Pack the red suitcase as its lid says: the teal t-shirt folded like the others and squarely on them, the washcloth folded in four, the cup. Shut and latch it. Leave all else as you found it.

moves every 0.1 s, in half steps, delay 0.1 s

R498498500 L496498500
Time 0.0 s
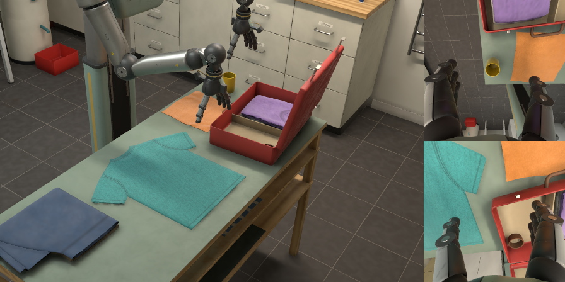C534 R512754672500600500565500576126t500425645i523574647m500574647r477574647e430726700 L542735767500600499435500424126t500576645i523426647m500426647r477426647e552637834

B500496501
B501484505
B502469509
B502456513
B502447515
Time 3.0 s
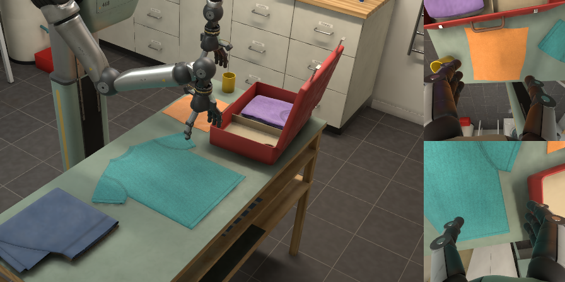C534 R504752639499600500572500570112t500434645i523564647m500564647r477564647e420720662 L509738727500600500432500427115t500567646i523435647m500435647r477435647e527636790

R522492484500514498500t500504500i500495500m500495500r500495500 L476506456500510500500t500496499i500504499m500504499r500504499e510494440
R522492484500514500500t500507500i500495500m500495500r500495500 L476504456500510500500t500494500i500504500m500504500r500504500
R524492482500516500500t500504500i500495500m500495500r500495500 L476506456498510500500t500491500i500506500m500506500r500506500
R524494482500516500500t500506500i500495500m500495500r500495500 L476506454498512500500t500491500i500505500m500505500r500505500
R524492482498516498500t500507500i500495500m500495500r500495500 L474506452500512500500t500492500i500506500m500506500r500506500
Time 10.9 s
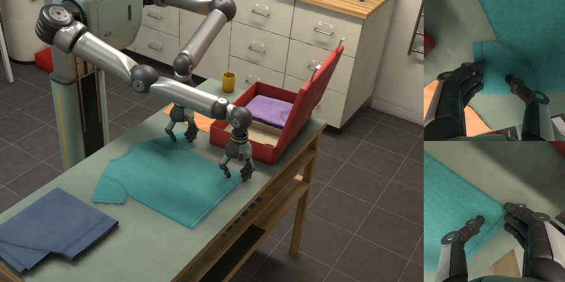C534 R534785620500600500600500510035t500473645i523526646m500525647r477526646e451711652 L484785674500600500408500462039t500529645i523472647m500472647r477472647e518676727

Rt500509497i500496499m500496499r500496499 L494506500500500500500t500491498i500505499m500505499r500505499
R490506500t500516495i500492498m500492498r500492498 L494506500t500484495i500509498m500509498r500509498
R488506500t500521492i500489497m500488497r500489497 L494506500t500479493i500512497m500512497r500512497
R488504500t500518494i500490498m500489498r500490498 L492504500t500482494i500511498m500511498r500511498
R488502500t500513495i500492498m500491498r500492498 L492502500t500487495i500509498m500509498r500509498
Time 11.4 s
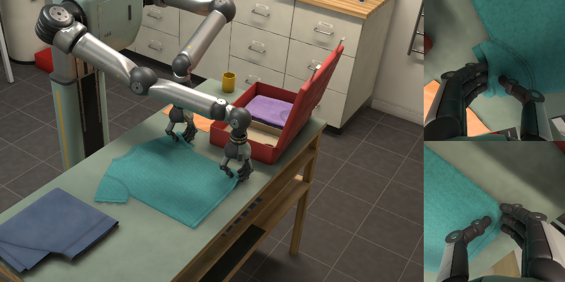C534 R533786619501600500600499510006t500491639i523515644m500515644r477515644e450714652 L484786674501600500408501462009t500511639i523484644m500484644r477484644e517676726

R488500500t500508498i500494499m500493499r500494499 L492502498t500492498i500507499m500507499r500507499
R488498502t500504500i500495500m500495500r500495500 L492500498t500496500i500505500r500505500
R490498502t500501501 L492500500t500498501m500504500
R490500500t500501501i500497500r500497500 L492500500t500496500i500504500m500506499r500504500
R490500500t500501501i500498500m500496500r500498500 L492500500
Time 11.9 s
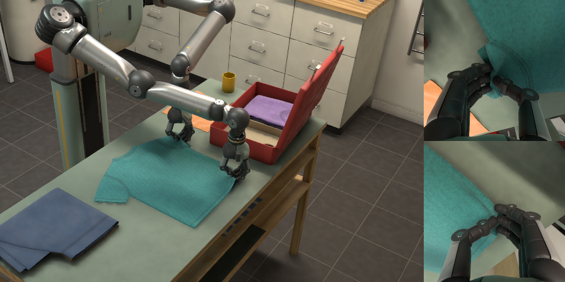C534 R532786619501600500600499510000t500497639i523509644m500511644r477509644e448717653 L482786673501600500408501462000t500505639i523491644m500487644r477491644e517676725

R490500500t500503500i500498500r500498500 L492502498t500494498i500504499m500508498r500504499
R490500500t500504499i500497500m500494499r500497500 Lt500493497i500505499m500510498r500504499
R490502500t500507497i500496499m500493498r500496499 L492502498t500493497r500504499
R490502500t500508497i500495499m500491498r500495499 Lt500492496i500505499m500511497r500504499
L494504500t500491496m500512497
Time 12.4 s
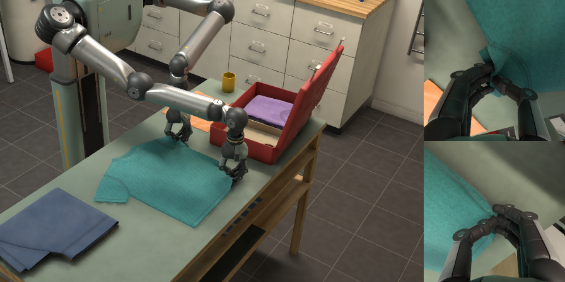C534 R531786619501600500600499510000t500498639i523505643m500511645r477505643e447719653 L481786673501600500408501462000t500504640i523494643m500487645r477495643e516676724

Rt500506498i500498500r500498500 Li500504499r500503500
Rt500504499i500500501m500491498
Rt500508496i500498499m500489496r500498499 L496504500t500490495m500513496
Rt500510495i500497499m500488496r500497499 Li500504498r500502499
Ri500496499m500487496r500497499 Lr500502499
Lt500490495
Rt500510495r500498500 Lm500514496
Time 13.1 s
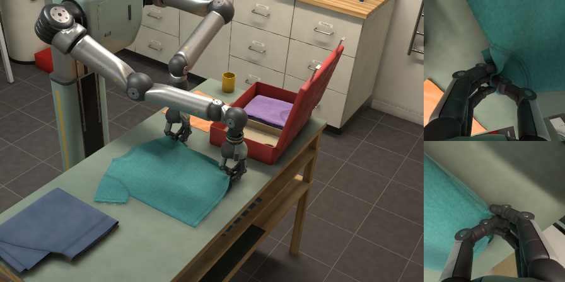C534 R531785619501600500600499510000t500501640i523499642m500511646r477500642e447720653 L481785673501600500408501462000t500504640i523496643m500487646r477499642e516676724

Ri500498499m500486495
Rr500498500
Rm500485495 Lt500489495i500504499
Rt500510494
Ri500499500 Lr500502500
Lt500489494m500515495
Li500504498
Ri500499500r500499500 Lt500488494i500505498m500516495r500502499
R496500500 L498498500498500500500
R496496498500500500500t500511494 L498490500
R498488496500498498500r500499499 L498480496496498498500
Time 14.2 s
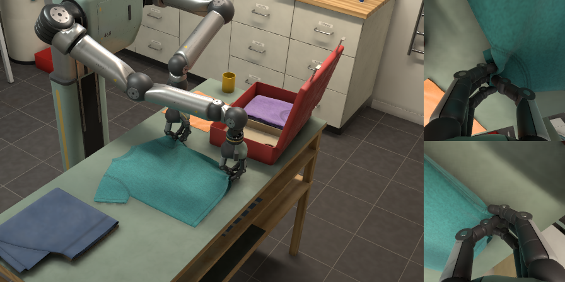C534 R531785619501600500600499510000t500501640i523498642m500511647r477498642e447720653 L481785673501600500408501462000t500503641i523498643m500486647r477501642e516676724

R498482496502498496500m500484494 L496470494494500496500t500488493m500517494r500502500
R496478496502498494500i500499500r500499500 L494464492494500496500i500504499
R496478494502496494500r500499500 L492462490492500496500t500488493
R496480490502496494500t500510494i500499500 L490462486492500494500
R496482490504496494500m500483494 L490464484490500494500m500518493
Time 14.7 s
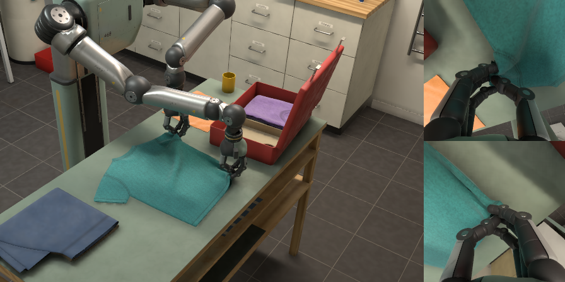C534 R531781617505600502599495512000t500502640i523497642m500512648r477497642e445722652 L480777670504600494408502461000t500502641i523500643m500486648r477502642e516671725

R494484488506496492500 L486466478488498496500t500488493i500503499r500501500
R492486486506494492500t500511494i500499500m500482493 L482468474488496496500
R490488486506494492500r500499500 L478470470488496496500
R490488488504494492500t500510495m500483493r500500501 L480474472490496498500t500487493
Rt500503498i500503502m500487496r500503502 L488484484494498498500
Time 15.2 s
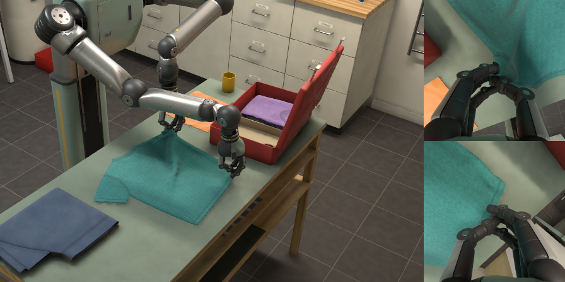C534 R529777613513599507598486517000t500502641i523496642m500512648r477496642e442726651 L475767662509598483409501459000t500502641i523502643m500486648r477503642e514666722

R498498500502500498500t500498501i500506503m500490497r500506503
R500498502t500493502i500508503m500493498r500507503 L498500502m500519493r500501499
hold
Ri500503501 L498498502
Li500502499
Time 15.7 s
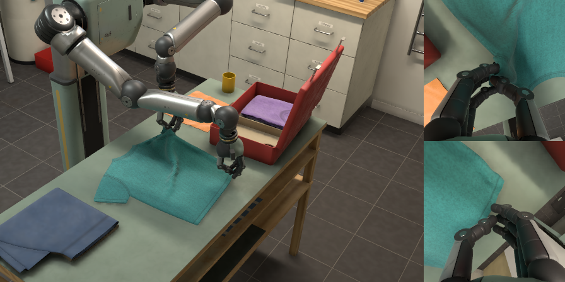C534 R529777613514599508597485517000t500495643i523504645m500509648r477503645e442726651 L475767661510598482409501458000t500501641i523502643m500486648r477504641e513666721

R496498502500498500500 L500498502
R496498504498492500500t500497501i500502501m500498499r500502501 L502502506502500500500
R496498508498486502500t500494501i500504501m500501499r500505501 L504508512502502502500
R496498510498482502500t500490501i500508501m500504499r500508501 L506510516504502502500
R498498512496478502500t500494501i500504500m500502499r500504500 L508512518504502502500
R496498514496474502500t500494501i500506500m500504500r500506500 L508514518506504504500
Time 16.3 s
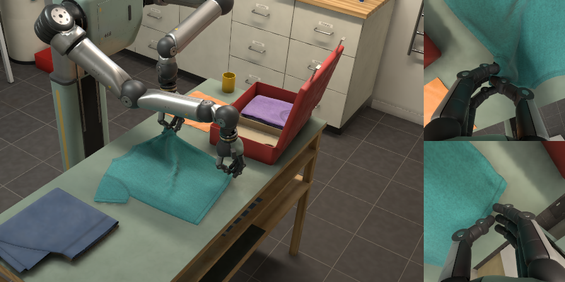C534 R529777615511599508595487528004t500489644i523509646m500511647r477509646e442726652 L476768664508598484409501459000t500501641i523502643m500486648r477504641e515667723

R494498516496472502500 L508516518506504504500
R494498518494470502500t500494500i500506500m500506500r500507500 L508516518506502504500
R494498518494468504500t500497500i500503500m500503499r500503500 L508518520506502502500
R494500516496468504500t500495500i500505500m500505499r500505500 L510518520506500502500
R494500518496468504500t500498501m500502500 L508520520508500504500
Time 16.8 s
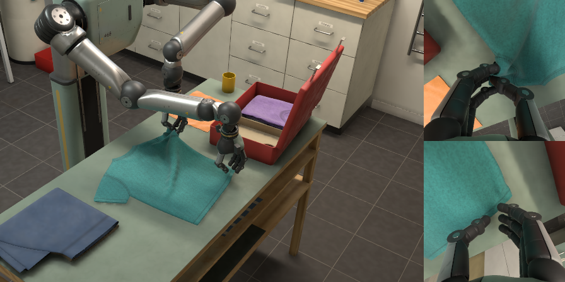C534 R528777619506600506583491554015t500483644i523515646m500516646r477515646e441727652 L479774669505599490408501462000t500501641i523502643m500486648r477504641e517670726

R494498518496468504500t500495500i500506500m500505500r500506500 L506520518508500504500
R494498516496468502500t500497500i500503500m500503500r500503500 L506520516506500502500
R494498516496468502500t500494500i500505500m500505500r500505500 L506520516506500502500
R494498516496472504500t500497500i500502500m500502500r500502500 L504518516506500502500
R496498514496474502500t500495500i500505500m500505500r500505500 L504516512506500502500
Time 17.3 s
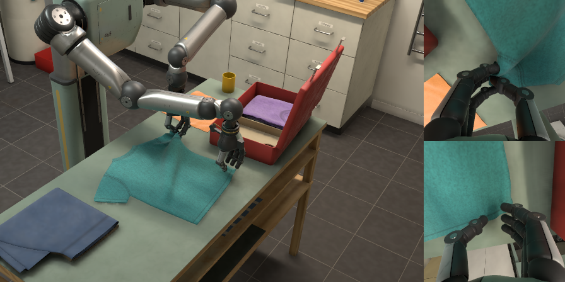C534 R527777623502600503564496577026t500477645i523521646m500521646r477521646e441728653 L481779673502600496408500462000t500501641i523502642m500486648r477504641e518673727

R496498514496478502500t500498500i500502500m500502500r500502500 L504516510504500502500
R496498512496482502500t500495500i500505500m500505500r500505500 L502514510504500502500
R496498508498486502500t500493500i500506500m500506500r500506500 L502510508
Ri500506500m500506500
R498498502500498500500
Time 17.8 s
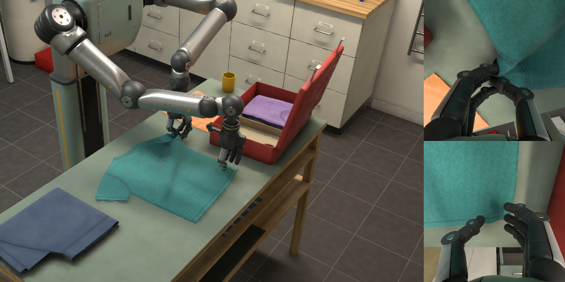C534 R527777625500600500549500587038t500471645i523527646m500527646r477527646e441728654 L482783676500600500408500462000t500501641i523503642m500486648r477504641e518675728

hold
hold
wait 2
R500498500
hold
hold
